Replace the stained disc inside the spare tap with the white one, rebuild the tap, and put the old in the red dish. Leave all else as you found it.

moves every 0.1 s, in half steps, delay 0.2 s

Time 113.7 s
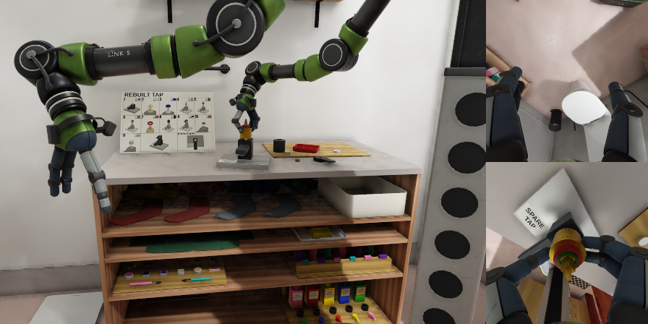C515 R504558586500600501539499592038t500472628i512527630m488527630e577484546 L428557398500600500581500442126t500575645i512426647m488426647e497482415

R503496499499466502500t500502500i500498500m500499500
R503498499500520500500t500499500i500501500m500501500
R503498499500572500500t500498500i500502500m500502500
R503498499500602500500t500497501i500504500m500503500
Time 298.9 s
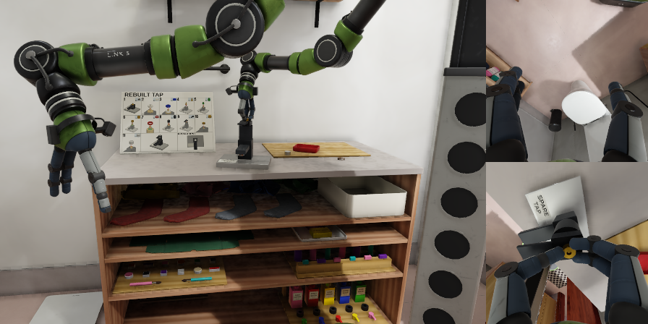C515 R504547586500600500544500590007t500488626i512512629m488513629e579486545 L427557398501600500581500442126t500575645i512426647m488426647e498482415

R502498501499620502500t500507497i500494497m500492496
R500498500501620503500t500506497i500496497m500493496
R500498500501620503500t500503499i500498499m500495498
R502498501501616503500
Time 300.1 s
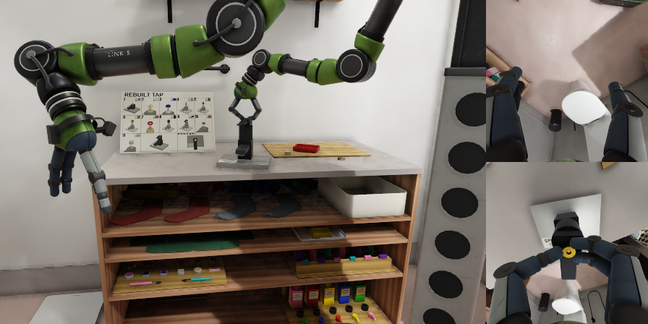C515 R503547586501600500600499491011t500486628i512513630m488514630e590494533 L428557398500600500581500442126t500575645i512426647m488426647e497482415

R503498499499382502500
R503498499499380502500
R503498499499380502500
R503498499499384502500t500502502i500497501m500496500
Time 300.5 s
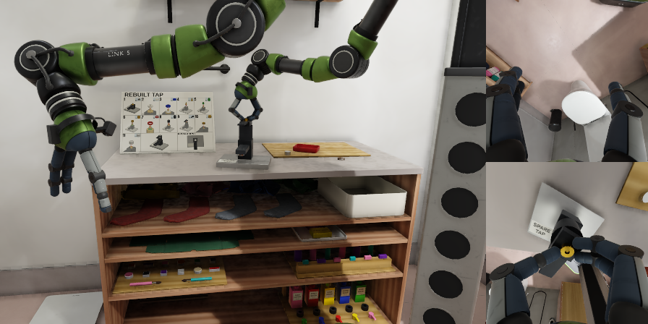C515 R504547586500600501578499562017t500482628i512516630m488517630e584490541 L428557398500600500581500442126t500575645i512426647m488426647e497482415

R503498499497396501500t500503502
R503498499497418501500
R503498499498468499500t500503498i500498499m500498499
R503500499500520500500t500510492i500492495m500492495
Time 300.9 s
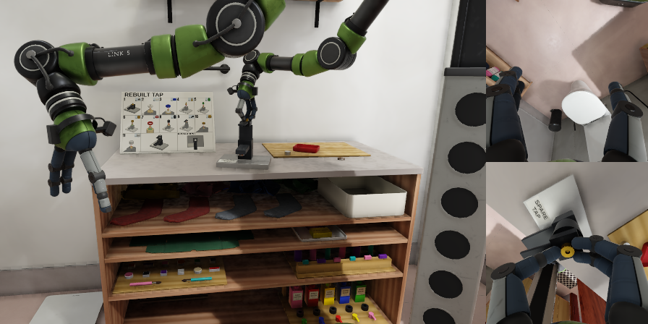C515 R503547586500600500533500594012t500485629i512514630m488514630e575483547 L428557398500600500581500442126t500575645i512426647m488426647e497482415

R503500499500568500500t500512490i500491494m500491494
R503498502500598500500t500507496i500495497m500494497
R503498499500612500500t500505498i500495498
R503498499499618502500t500507497i500493498m500492497
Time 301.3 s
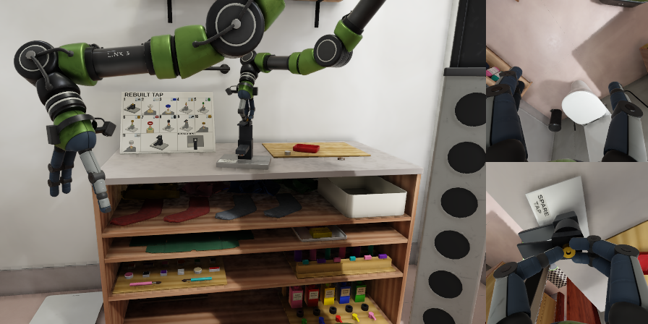C515 R503547586500600500544500590008t500488626i512512629m488513629e579486545 L427557398500600500581500442126t500575645i512426647m488426647e498482415

R500498500501618503500t500509496i500492497m500491496
R500498500501620503500i500493497
R500498500501620503500t500505498i500495498m500494497
R502498501501616503500i500496498
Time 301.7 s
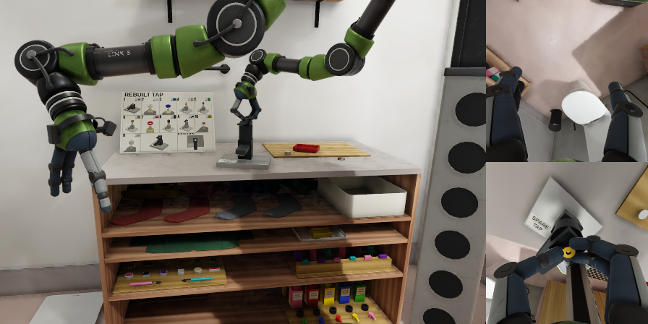C515 R504547586501600500590499543007t500487627i512511629m488513630e587492537 L428557398500600500581500442126t500575645i512426647m488426647e497482415

R502498501501604503500t500504498m500495497
R502498501502582501500t500502499i500498499m500497498
R500498500502532501500t500501500i500499500m500499500
R500498500502480501500t500499500i500501500m500501500
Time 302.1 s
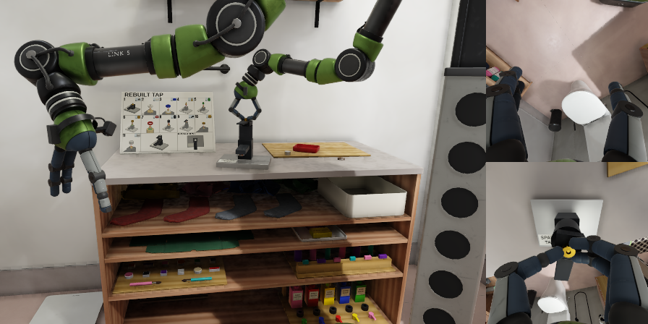C515 R504547586500600499598499480008t500487628i512511630m488513630e591495531 L428557398500600500581500442126t500575645i512426647m488426647e497482415

R503500499502432501500t500498500i500502500m500502500
R503500499500404500500t500497500i500503500m500503500
R503500499499388502500t500497500i500503500m500503500
R503498499499382502500
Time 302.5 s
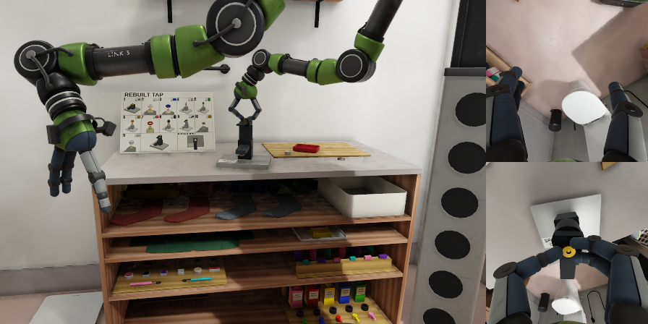C515 R503547586501600501600499499012t500485628i512513630m488515630e590495533 L428557398500600500581500442126t500575645i512426647m488426647e497482415

R503498499499380502500
R503498499499380502500t500499500m500501500
R503498499497382501500
R503498499497384501500t500502502i500497501m500496501
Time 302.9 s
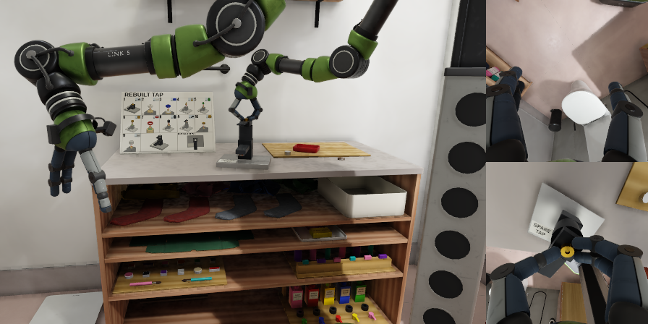C515 R504547586500600501583499555016t500483628i512515630m488517630e584490541 L428557398500600500581500442126t500575645i512426647m488426647e497482415

R503498499497396501500t500503502
R503498499499418502500t500503501
R506500499500468500500t500507496i500495497m500495497
R504500501500520500500t500513490i500490493m500490493
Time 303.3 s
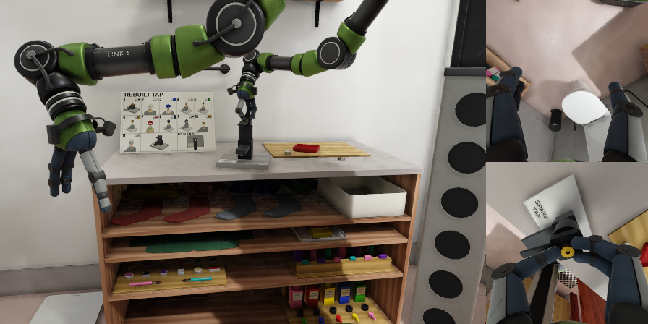C515 R503546586500600500533500594011t500485629i512513631m488514631e575483547 L428557398500600500581500442126t500575645i512426647m488426647e497482415

R503500499500568500500
R502498501500598500500t500509495i500492497m500491496
R503498499500612500500t500505499i500495499m500494498
R501498498499618502500
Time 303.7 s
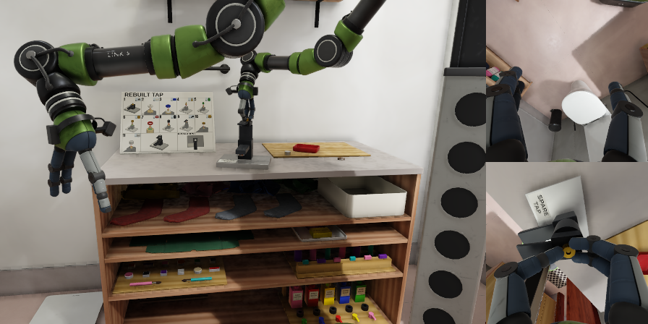C515 R504547586500600500544500590007t500488627i512511629m488513630e579486545 L427557398500600500581500442126t500575645i512426647m488426647e498482415

R501498498499620502500t500504499
R502500501499620502500t500503498i500497498m500495497
R502500501501620503500t500502499i500497499m500497498
R502500501501616503500i500498499
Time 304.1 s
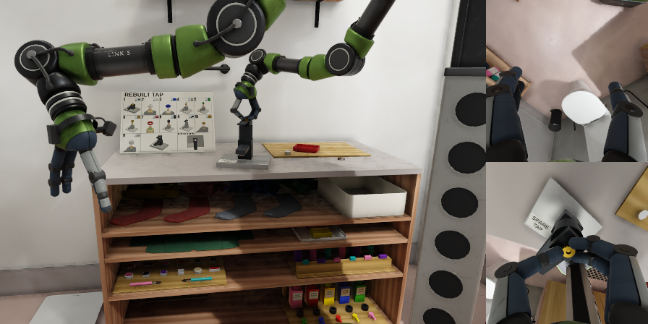C515 R503547586501600500590499543008t500487628i512511630m488513631e587492537 L428557398500600500581500442126t500575645i512426647m488426647e497482415

R502498501502604504500
R502498501502586501500t500501500m500498499
R502498501502554501500i500499500m500499500
Rt500499500i500501500m500501500
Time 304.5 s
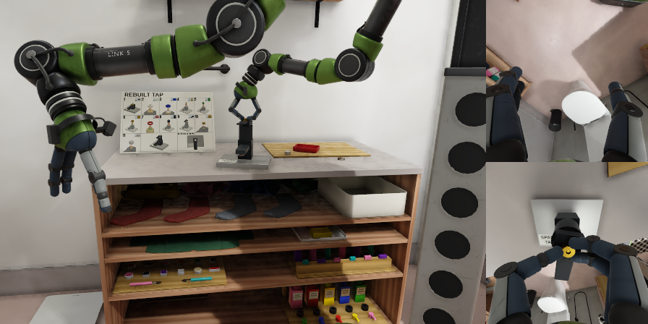C515 R503547586500600499598500480008t500486628i512511630m488513630e591495531 L428557398500600500581500442126t500575645i512426647m488426647e497482415

Rt500498500i500502500m500502500
Rt500497500i500504500m500504500
Rt500496500
hold
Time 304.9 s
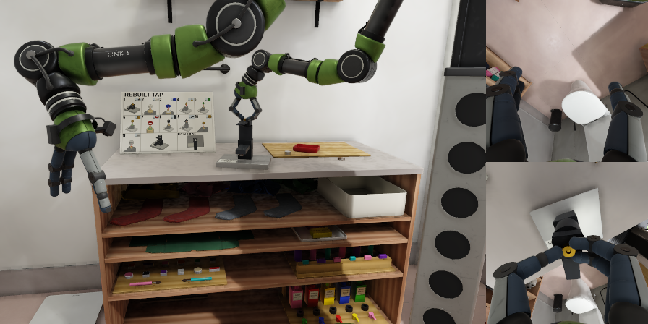C515 R503546586500600500593500464011t500485629i512512630m488514631e591496530 L428557398500600500581500442126t500575645i512426647m488426647e497482415

hold
hold
R503500499500476500500
R503500499500450500500
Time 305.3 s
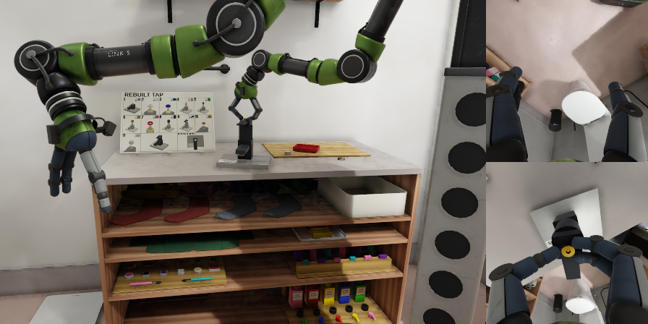C515 R503546586500600500593500464018t500481629i512515630m488517631e591496530 L428557398500600500581500442126t500575645i512426647m488426647e497482415

R503500499500420500500
R503500499500400500500
R503500499499388502500
R500498500499384502500
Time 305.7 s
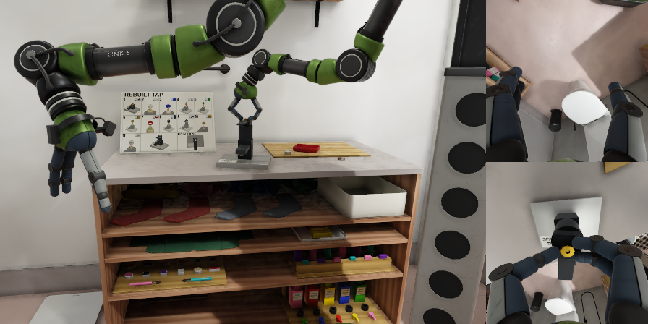C515 R504547586501600500600499501017t500482628i512515630m488517631e590494533 L428557398500600500581500442126t500575645i512426647m488426647e497482415

R501498498499382502500m500501500
R503498499499382502500
R503498499499382502500
R503498499497386501500t500503501i500497500m500496500
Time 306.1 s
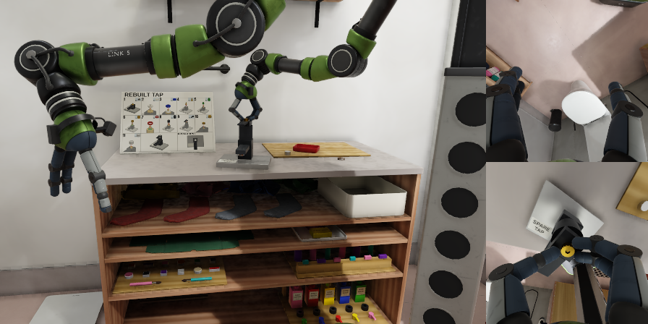C515 R503547586500600501578499563017t500482628i512515630m488517631e584490541 L428557398500600500581500442126t500575645i512426647m488426647e497482415

R503498499497398501500t500504501m500495500
R503498499498418499500t500504501
R503498499500468500500t500504498i500496498m500497498
R503500499500520500500t500508494i500493496m500493496
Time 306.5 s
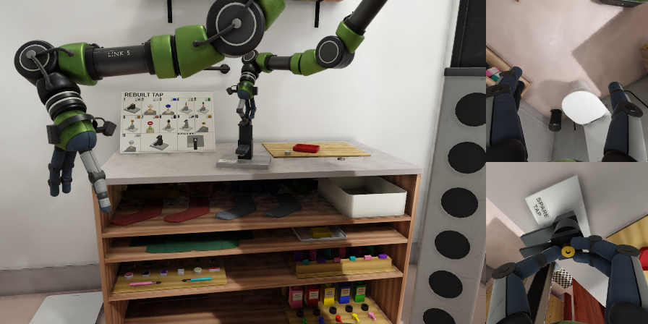C515 R503547586500600500528500596011t500485629i512513630m488513631e575483547 L428557398500600500581500442126t500575645i512426647m488426647e497482415

R504500501500568500500t500506496i500495498m500495498
R504498501500598500500t500504498
R503498499500612500500t500504498
R503498499499618502500t500505498m500495498
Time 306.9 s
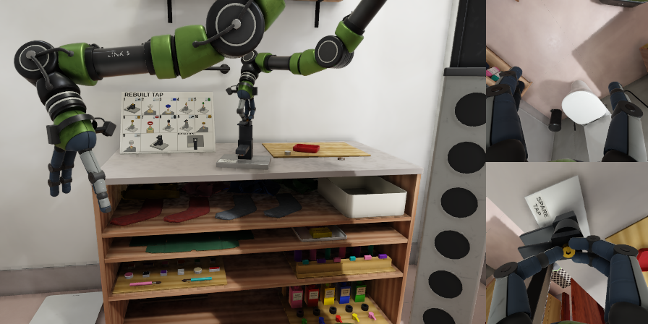C515 R504547586501600500558499582008t500486628i512511629m488513630e579486545 L428557398500600500581500442126t500575645i512426647m488426647e498482415

R500500500499620502500i500495498
R502500501501620503500i500496498
R502500501501620503500t500504498
R502498501501616503500i500497499m500496498
